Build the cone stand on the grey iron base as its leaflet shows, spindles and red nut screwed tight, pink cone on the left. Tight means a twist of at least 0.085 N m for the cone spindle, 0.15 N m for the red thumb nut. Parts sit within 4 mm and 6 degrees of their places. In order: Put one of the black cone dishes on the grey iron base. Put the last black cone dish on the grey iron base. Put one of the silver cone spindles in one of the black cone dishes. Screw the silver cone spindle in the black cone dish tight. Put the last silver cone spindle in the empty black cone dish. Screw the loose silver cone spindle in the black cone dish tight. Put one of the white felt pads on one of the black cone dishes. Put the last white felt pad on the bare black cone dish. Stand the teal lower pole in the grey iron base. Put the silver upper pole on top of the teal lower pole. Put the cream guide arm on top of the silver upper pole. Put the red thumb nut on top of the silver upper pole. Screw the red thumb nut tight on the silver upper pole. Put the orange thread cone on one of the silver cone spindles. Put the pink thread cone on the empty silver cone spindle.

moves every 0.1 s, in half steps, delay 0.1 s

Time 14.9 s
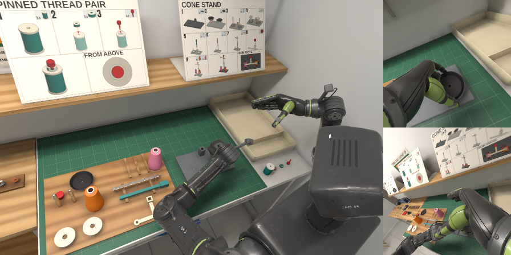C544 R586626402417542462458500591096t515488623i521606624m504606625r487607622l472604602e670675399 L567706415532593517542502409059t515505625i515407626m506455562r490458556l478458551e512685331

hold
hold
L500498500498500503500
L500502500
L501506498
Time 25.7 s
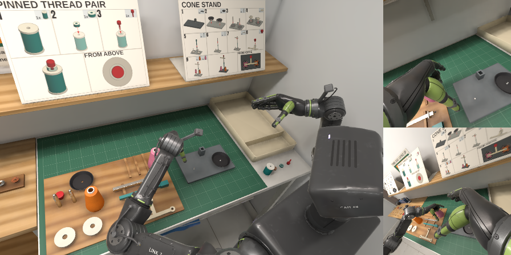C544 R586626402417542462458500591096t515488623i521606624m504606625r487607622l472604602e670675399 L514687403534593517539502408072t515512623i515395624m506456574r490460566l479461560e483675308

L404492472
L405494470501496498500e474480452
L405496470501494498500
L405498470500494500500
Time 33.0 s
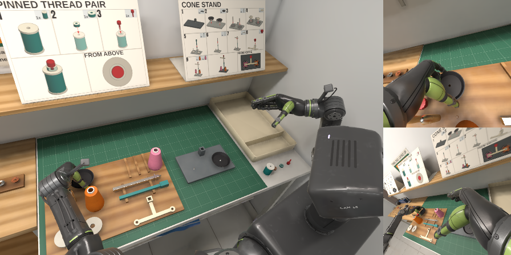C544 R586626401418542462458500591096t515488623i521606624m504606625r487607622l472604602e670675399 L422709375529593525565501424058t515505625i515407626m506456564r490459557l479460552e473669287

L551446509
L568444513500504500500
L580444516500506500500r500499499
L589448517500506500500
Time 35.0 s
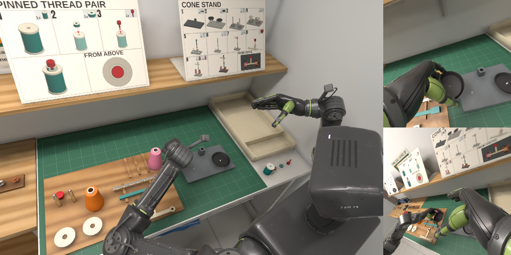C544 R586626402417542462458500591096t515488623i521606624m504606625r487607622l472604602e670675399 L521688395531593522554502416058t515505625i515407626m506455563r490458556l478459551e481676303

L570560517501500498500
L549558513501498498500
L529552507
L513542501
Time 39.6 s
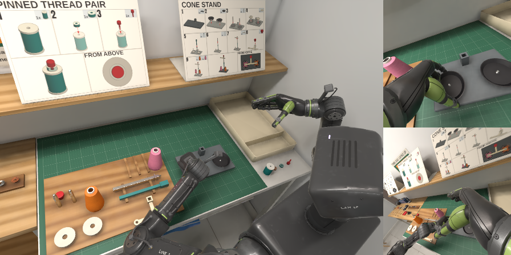C544 R586626402417542462458500591096t515488623i521606624m504606625r487607622l472604602e670675399 L535713400529593521555502416062t515507624i516405626m506455563r490457556l478458551e493689307

L499496497t500504499i500491498m500502507l501502505
Lm500502508r500503504l501504505
Li499499500m500500506r500501505l501502505
Li499500500m500499504r500501505l500500503
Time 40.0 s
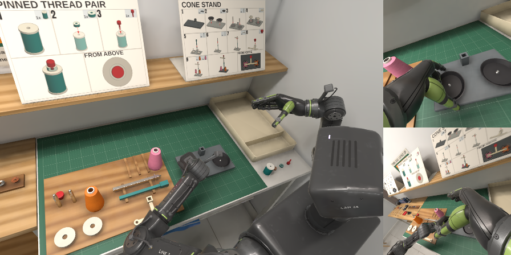C544 R586626402417542462458500591096t515488623i521606624m504606625r487607622l472604602e670675399 L535713400529593521555502416071t515512623i516395624m506457569r490459560l479460555e493689307

Lm500499503r500499503l500500503
Lr500500502
Li500499500
hold
L501496498
L501488498
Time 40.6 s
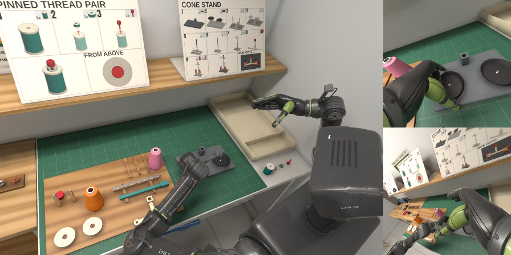C544 R586626402417542462458500591096t515488623i521606624m504606625r487607622l472604602e670675399 L535713400529593521555502416071t515512623i515395624m506456574r490460565l479461559e493689307

L499478497
L498468496
L493458496497500501500
L483446489497498501500
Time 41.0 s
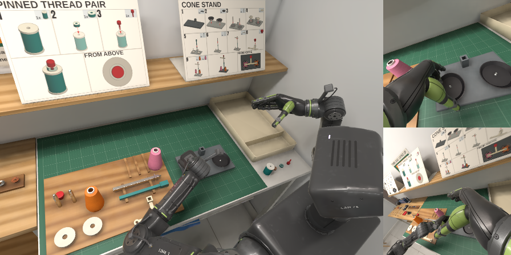C544 R586626402417542462458500591096t515488623i521606624m504606625r487607622l472604602e670675399 L535709400529593521555502416071t515512623i515396624m506456574r490460565l479461559e492688309

L473438480496498502500
L457436470496498502500
L445436464494498501500
L433442457493498500500e456460469
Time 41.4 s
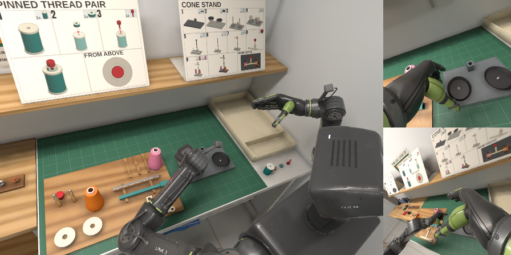C544 R587626402417542462458500591096t515488623i521606624m504606625r487607622l472604602e670675399 L529696396528594519556500417071t515512623i515396624m506456574r490460565l479461559e488682309

L427450455496498500500e455460459
L422460455496498500500
L421468454494498501500
L418472454494498501500
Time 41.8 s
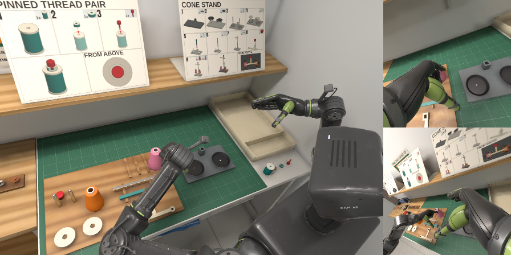C544 R586626402417542462458500591096t515488623i521606624m504606625r487607622l472604602e670675399 L513686387527595516557497418071t515512623i515396624m506456574r490460565l479461559e478674300

L417476456494498501500
L416482457493498503500
L414484456495498504500
L413488458495498504500
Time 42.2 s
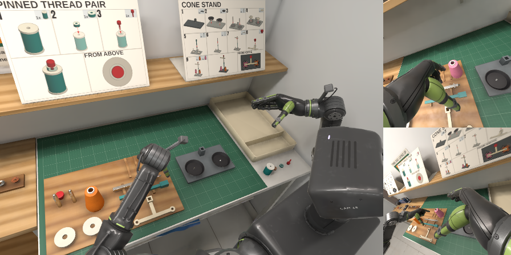C544 R586626401417542462458500591096t515488623i521606624m504606625r487607622l472604602e670675399 L495681377525596512559495419071t515512623i515396624m506456574r490460565l479461559e472668288

L412490460494500506500
L412494463496502507500
L412496463497502508500
L411498464496502509500
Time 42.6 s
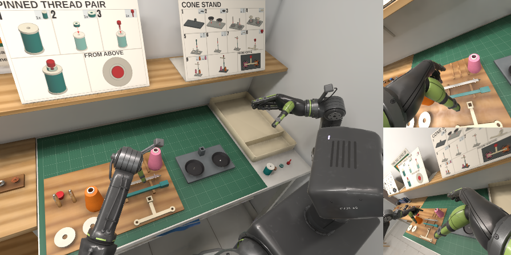C544 R586626401417542462458500591096t515488623i521606624m504606625r487607622l472604602e670675399 L477679369522597509559494420071t515512623i515396624m506456574r490460565l479461559e470663276

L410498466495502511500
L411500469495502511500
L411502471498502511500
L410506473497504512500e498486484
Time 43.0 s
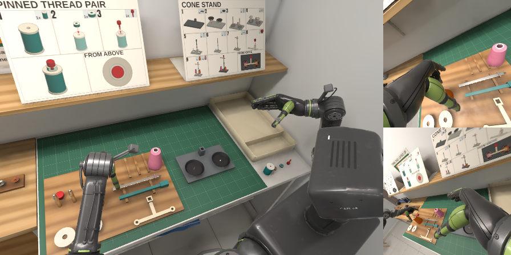C544 R586626401417542462458500591096t515488623i521606624m504606625r487607622l472604602e670675399 L454679361515599505558496418071t515512623i515396624m506456574r490460565l479461559e469660269

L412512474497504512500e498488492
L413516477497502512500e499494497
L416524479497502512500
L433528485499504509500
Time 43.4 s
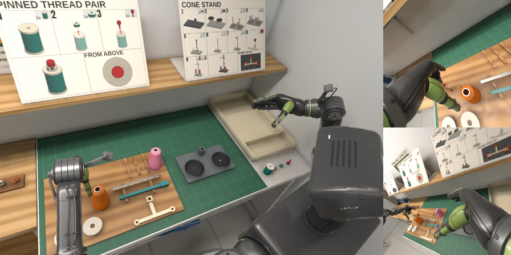C544 R586626401417542462458500591096t515488623i521606624m504606625r487607622l472604602e670675399 L434682355506600502556498417071t515512623i515396624m506456574r490460565l479461559e469658267

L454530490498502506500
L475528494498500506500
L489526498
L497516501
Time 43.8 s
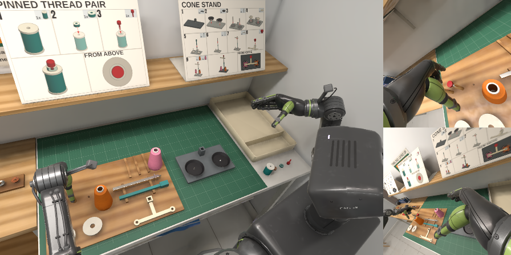C544 R586626401418542462458500591096t515488623i521606624m504606625r487607622l472604602e670675399 L422689353501600500555500416071t515512623i515396624m506456574r490460565l479461559e469659268

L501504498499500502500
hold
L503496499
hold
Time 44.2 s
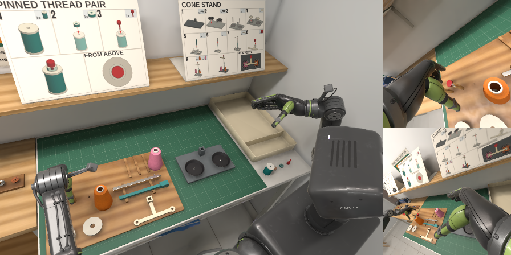C544 R586626401418542462458500591096t515488623i521606624m504606625r487607622l472604602e670675399 L421691353500600500555500416071t515512623i515396624m506456574r490460565l479461559e469660268

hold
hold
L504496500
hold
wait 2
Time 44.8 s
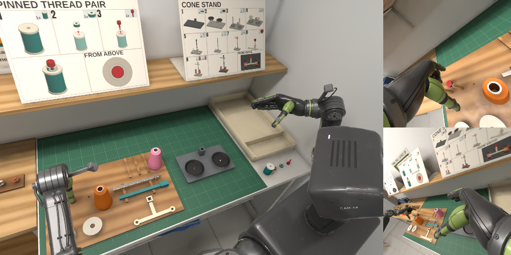C544 R586626401418542462458500591096t515488623i521606624m504606625r487607622l472604602e670675399 L422691353500600500555500416071t515512623i515396624m506456574r490460565l479461559e469660268

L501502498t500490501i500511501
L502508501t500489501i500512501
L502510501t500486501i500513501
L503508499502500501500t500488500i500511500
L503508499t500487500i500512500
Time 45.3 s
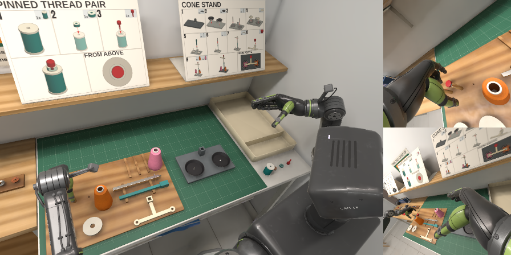C544 R586626401418542462458500591096t515488623i521606624m504606625r487607622l472604602e670675399 L422693353500600500555500416053t515501624i515408626m506456574r490460565l479461559e469661268

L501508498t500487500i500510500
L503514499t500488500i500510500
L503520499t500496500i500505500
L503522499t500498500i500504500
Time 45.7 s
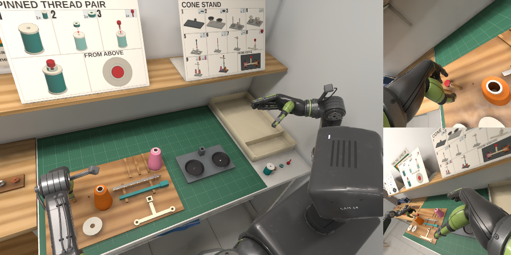C544 R586626401418542462458500591096t515488623i521606624m504606625r487607622l472604602e670675399 L422696353500600501555501416031t515485625i515422626m506456574r490460565l479461559e470662267

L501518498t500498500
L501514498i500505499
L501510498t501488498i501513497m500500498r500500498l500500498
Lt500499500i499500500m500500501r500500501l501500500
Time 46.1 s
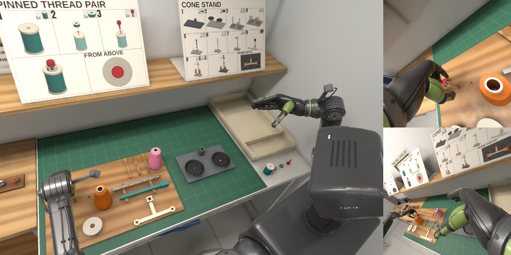C544 R586626401418542462458500591096t515488623i521606624m504606625r487607622l472604602e670675399 L422700353500600501555501416026t515482625i515426626m506456574r490460565l479461559e470663267

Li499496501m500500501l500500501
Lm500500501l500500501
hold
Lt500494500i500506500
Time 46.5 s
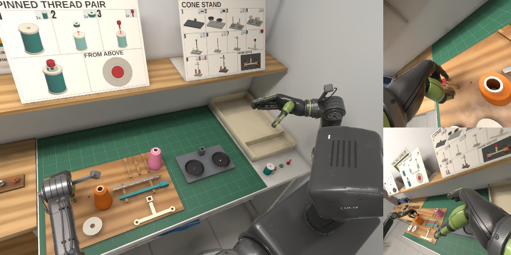C544 R586626401418542462458500591096t515488623i521606624m504606625r487607622l472604602e670675399 L422701353500600501555501416024t515480625i515426626m506456575r490460566l479461560e470663267

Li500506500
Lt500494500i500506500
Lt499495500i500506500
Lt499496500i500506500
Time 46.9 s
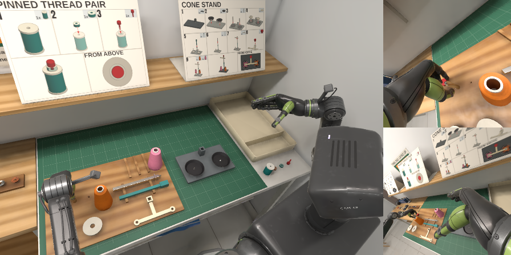C544 R586626401418542462458500591096t515488623i521606624m504606625r487607622l472604602e670675399 L422701353500600501555501416015t515474625i515432626m506457574r490460566l479461560e470663267

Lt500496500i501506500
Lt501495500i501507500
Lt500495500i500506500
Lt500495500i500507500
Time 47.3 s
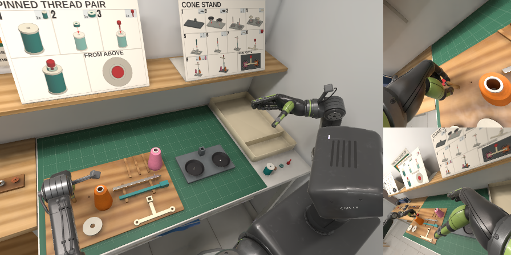C544 R586626401418542462458500591096t515488623i521606624m504606625r487607622l472604602e670675399 L422701353500600501555501416005t515469625i516440626m506457574r490460566l479461560e470663267

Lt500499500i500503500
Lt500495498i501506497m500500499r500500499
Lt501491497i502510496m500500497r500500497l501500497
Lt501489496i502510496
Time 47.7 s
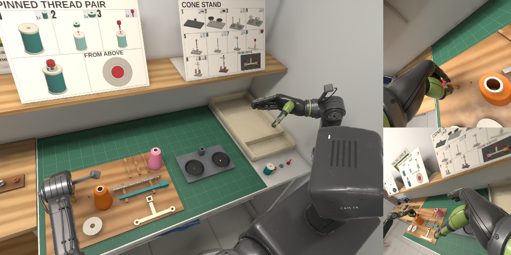C544 R586626401418542462458500591096t515488623i521606624m504606625r487607622l472604602e670675399 L422701353500600501555501416003t515468625i516443626m506456574r490460566l479461559e470663267

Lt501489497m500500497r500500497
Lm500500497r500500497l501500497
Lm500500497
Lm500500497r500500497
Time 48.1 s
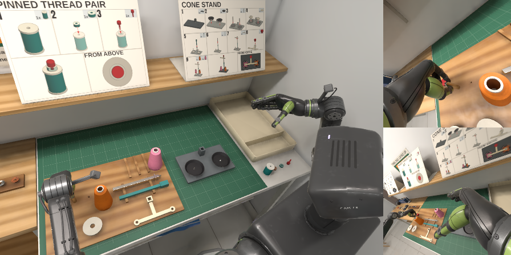C544 R586626401418542462458500591096t515488623i521606624m504606625r487607622l472604602e670675399 L422701353500600501555501416002t515467624i516443626m506456570r491460562l479461556e470663267

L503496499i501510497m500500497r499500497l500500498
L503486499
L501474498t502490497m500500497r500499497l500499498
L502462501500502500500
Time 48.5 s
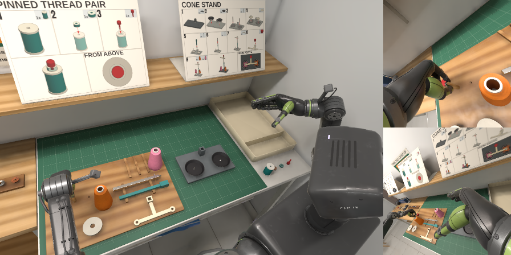C544 R586626401418542462458500591096t515488623i521606624m504606625r487607622l472604602e670675399 L422699354500600501555501416002t515467624i516443626m506456567r490460559l479461553e470663267

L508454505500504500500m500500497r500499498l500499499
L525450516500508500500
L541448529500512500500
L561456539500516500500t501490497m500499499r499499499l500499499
